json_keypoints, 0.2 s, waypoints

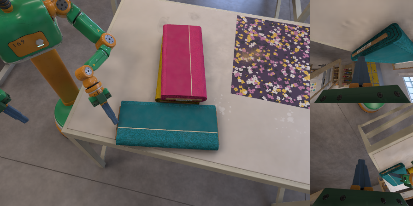R 372 -148 902, 33 24 -91, -21 96 17, 0. L 531 149 837, 76 8 -64, -9 100 2, 0. Camera 908 96 1672, -39 25 -89, 53 85 1
{"right": {"points": [333.1, -176.0, 1011.6, 374.4, -157.1, 900.1, 370.2, -137.9, 903.5]}, "left": {"points": [438.9, 139.2, 913.6, 529.6, 159.1, 837.0, 531.5, 139.2, 836.6]}}

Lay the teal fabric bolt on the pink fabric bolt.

{"right": {"points": [334.7, -175.8, 1011.3, 375.8, -157.1, 899.7, 371.5, -137.8, 903.1]}, "left": {"points": [424.6, 118.4, 907.6, 512.7, 136.5, 827.6, 514.3, 116.5, 827.3]}}
